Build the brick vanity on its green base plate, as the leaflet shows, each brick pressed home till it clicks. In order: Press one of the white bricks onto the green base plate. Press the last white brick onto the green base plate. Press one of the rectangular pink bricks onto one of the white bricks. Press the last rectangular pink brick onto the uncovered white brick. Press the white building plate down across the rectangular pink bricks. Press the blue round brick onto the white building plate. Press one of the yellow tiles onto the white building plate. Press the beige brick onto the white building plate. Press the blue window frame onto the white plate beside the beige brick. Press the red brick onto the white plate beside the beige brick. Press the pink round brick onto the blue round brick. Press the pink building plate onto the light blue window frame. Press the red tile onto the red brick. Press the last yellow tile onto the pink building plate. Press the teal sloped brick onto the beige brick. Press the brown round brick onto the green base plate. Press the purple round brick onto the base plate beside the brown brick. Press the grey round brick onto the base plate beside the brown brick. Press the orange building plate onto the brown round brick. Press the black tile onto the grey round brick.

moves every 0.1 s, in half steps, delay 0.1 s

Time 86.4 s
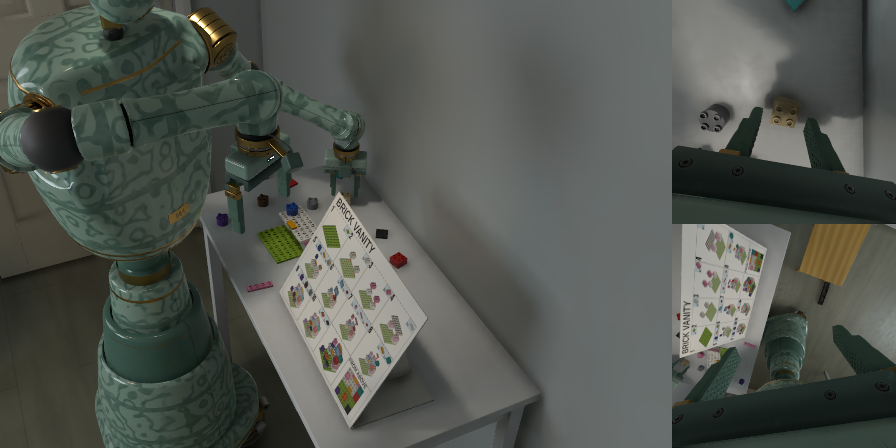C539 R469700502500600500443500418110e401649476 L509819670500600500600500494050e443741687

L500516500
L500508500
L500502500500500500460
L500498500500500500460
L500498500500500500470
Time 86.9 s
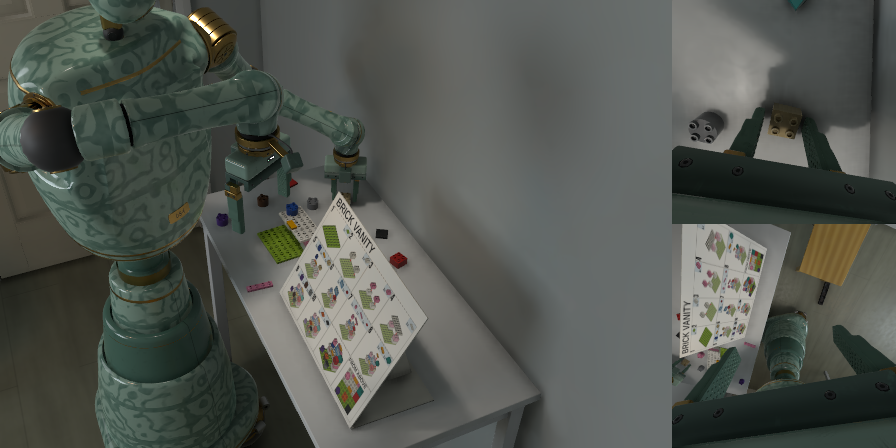C539 R469700502500600500443500418110e401649476 L509824670500600500600500495030e443743685

hold
hold
L498488500
L496474496500504500500
L488462473500516500500
L479456446500530500500
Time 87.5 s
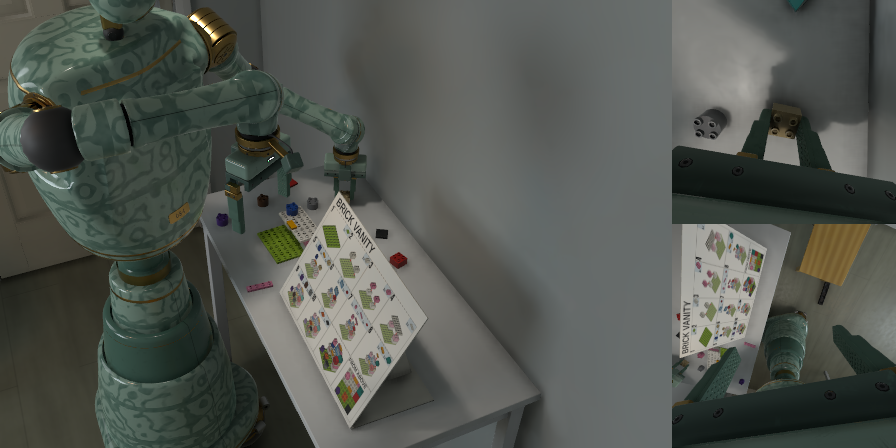C539 R469700502500600500443500418110e401649476 L509821670500600500600500493030e443741687

L467456423500546500500
L460460408500558500500
L459464400500566500500
L457466398500570502500
L457466398498570502500e527506488
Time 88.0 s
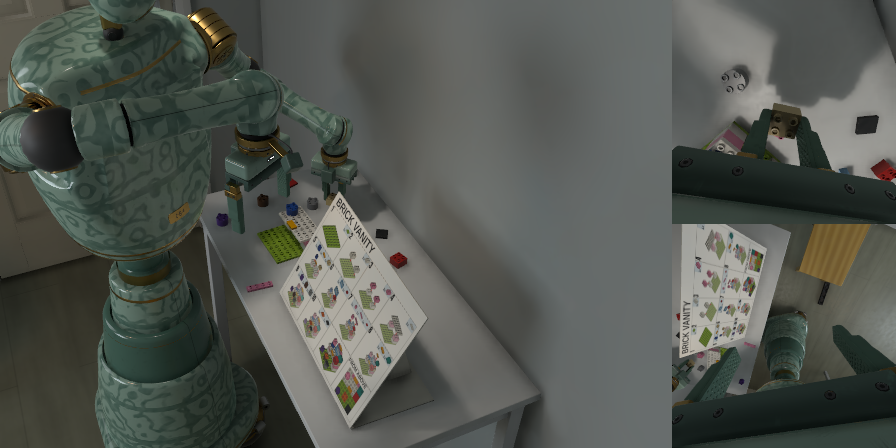C539 R468700502500600500443500418110e401649476 L501810650502600501588499452030e442738690

L459470398498566502500e528514480
L462480406498554500500
L467492421500540500500
L480508450500524500500
L492518479
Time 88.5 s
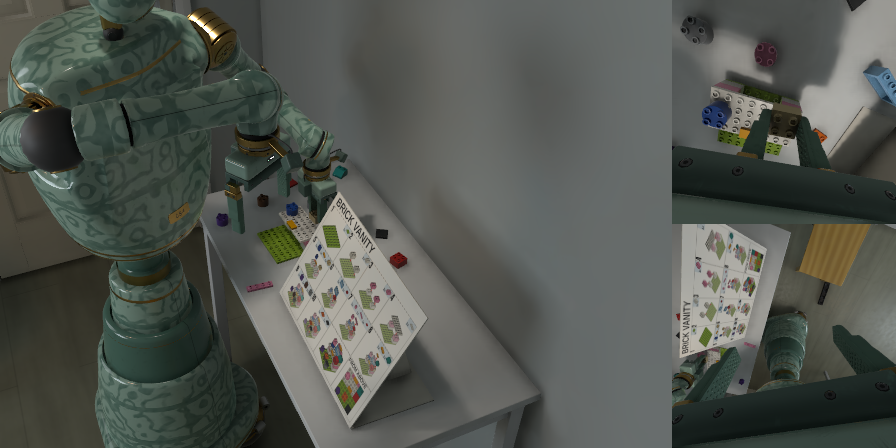C539 R469700502500600500443500418110e401649476 L490804625502600500551499414030e449742684

L496516496498502500500
hold
hold
hold
L500508502500500502500
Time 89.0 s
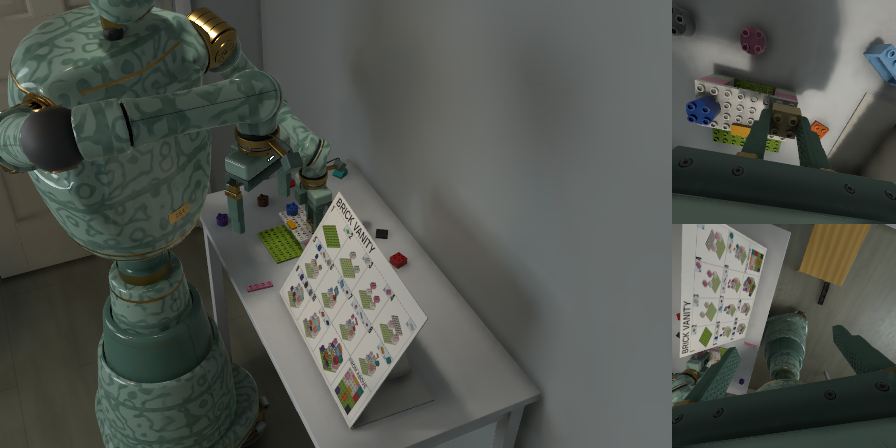C539 R469700502500600500443500418110e401649476 L489807622502600500547499412030e449744682

L500518502500502502500
L500518500
L500512500
L500510500
L500512500
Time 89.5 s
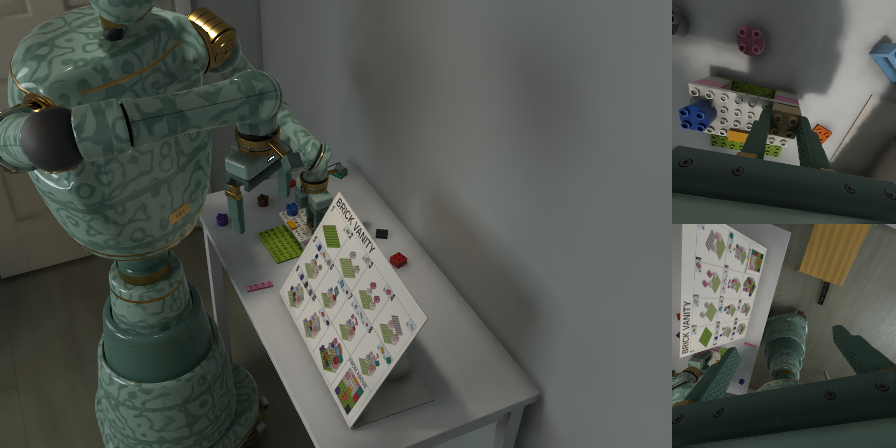C539 R469700502500600500443500418110e401649476 L489810622501600500546499411030e448745681

L500516500
L498518500
hold
hold
L498508500
